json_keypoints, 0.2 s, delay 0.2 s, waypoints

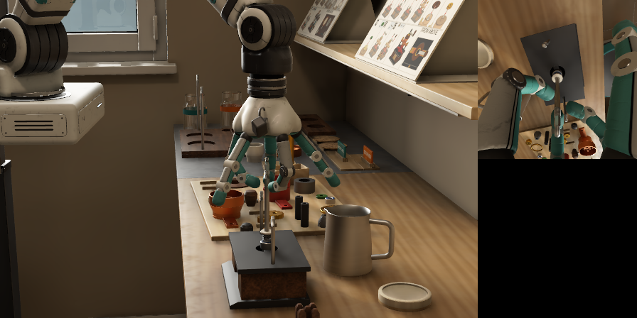R 516 -366 165, 0 0 -100, -46 89 0, 24, tips 0 -20 132, 101 -33 139, 12 16 132, -12 16 132, -104 -34 137. Base. Camera 471 -1559 488, 0 97 -22, 100 0 -1
{"arm": {"points": [515.8, -365.4, 285.5, 526.3, -385.2, 165.5, 505.8, -345.9, 165.4], "thumb": [0.0, -20.4, 132.5], "index": [100.7, -32.8, 138.6], "middle": [11.7, 16.2, 132.4], "ring": [-11.8, 16.2, 132.1], "little": [-104.3, -34.1, 136.5]}, "base": [0.0, 0.0, 0.000]}

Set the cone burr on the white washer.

{"arm": {"points": [517.9, -359.9, 351.5, 531.2, -385.3, 231.5, 504.6, -334.4, 231.5], "thumb": [0.0, -27.0, 132.5], "index": [112.0, -36.8, 130.0], "middle": [16.1, 21.6, 132.4], "ring": [-15.1, 21.6, 132.2], "little": [-112.7, -36.9, 129.0]}, "base": [-0.5, -0.5, 0.000]}
